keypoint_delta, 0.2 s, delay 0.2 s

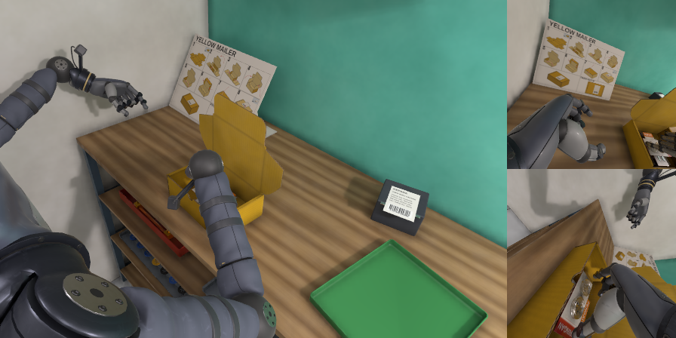R -81 619 706, 37 86 34, -68 0 74, 69, tips 15 -11 123, 15 103 124, 6 44 74, -10 40 66, -21 39 59. L -328 513 931, 67 55 -50, -54 -10 -84, 38, tips 15 -11 124, 15 -83 126, 6 -44 74, -10 -40 66, -21 -39 60. Base. Camera 1501, 4 61 79, 100 -6 0

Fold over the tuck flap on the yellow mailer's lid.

R500448499499504492498500503t500499500i500500500m500500500r500500500l500500500 L500500500498500496502500504t500500500i500500500m500500500r500501500l500500500 B500500500
